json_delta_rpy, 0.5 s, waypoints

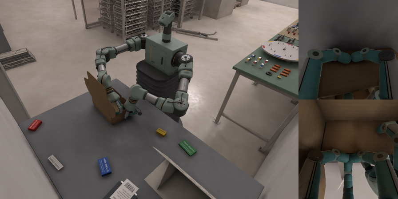R 560 124 83, 3 65 -76, -85 42 32, 1, tips 0 -7 130, 5 7 132, -9 5 133. L 494 119 19, 19 -21 -96, 86 51 6, 10, tips 0 15 129, 8 1 125, -14 -9 131. Base. Camera 1033 838 976, -54 -51 -67, -72 69 5

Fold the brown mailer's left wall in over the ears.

{"right": {"position": {"x": 0.7, "y": -4.7, "z": 25.3}, "rotation": {"roll": -0.5, "pitch": 0.4, "yaw": 0.1}, "grip": 0.17, "thumb": {"thumb_x": 0.0, "thumb_y": -23.1, "thumb_z": 12.2}, "index": {"index_x": 19.1, "index_y": -8.3, "index_z": 3.7}, "middle": {"middle_x": -2.8, "middle_y": 1.7, "middle_z": -0.8}}, "left": {"position": {"x": 2.9, "y": 0.2, "z": -1.1}, "rotation": {"roll": 0.0, "pitch": 0.2, "yaw": -0.2}, "grip": 0.25, "thumb": {"thumb_x": 0.0, "thumb_y": 10.8, "thumb_z": 2.5}, "index": {"index_x": 14.8, "index_y": -13.9, "index_z": 7.5}, "middle": {"middle_x": -7.6, "middle_y": -3.9, "middle_z": 0.4}}, "base": {"forward": 0.2, "left": 0.1, "turn_left": 0.0}}
